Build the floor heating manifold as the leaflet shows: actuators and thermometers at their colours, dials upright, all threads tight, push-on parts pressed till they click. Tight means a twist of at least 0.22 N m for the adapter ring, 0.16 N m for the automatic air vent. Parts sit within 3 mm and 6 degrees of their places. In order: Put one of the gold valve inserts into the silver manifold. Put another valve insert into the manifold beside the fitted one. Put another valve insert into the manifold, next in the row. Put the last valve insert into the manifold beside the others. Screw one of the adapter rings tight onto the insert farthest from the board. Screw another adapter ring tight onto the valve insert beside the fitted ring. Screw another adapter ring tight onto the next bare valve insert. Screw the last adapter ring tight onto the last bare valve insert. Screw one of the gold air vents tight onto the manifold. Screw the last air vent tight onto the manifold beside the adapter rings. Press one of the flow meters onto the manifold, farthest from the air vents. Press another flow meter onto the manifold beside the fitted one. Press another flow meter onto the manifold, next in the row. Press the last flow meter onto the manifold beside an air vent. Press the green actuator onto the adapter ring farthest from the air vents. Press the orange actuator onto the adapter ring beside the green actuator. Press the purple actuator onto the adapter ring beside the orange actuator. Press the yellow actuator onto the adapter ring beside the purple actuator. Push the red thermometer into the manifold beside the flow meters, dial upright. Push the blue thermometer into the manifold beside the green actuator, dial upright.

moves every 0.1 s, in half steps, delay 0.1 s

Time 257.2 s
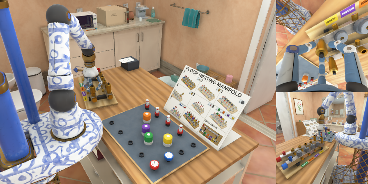C531 R432670539500600500551500586041t500472646i525514646m475514647e419551481

R500498500500392500500
R500498500500392500500
R500498500500394500500
R502500499502394499500e512500498
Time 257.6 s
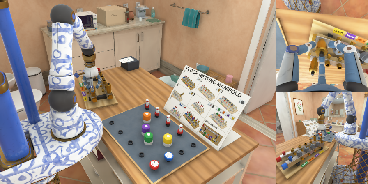C531 R432670539500600500474500596041t500472646i525514646m475514647e423551481

R500500500503392501500t500504500i496498500m504498500
R500498500500392500500
R502498499500418500500i496498500m504498500
R500500500500460500500t500504501i496498500m504498500
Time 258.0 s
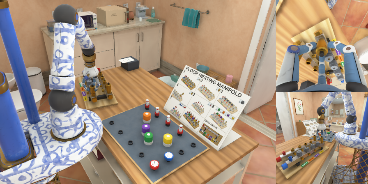C531 R432670539500600500413500549036t500474646i523513647m477513647e427551480

Ri496498500m504498500
Rt500504500i496498500m504498500
R500500500500500500500t500499500i499500500m504498500
Rt500504499i497498499m503498499
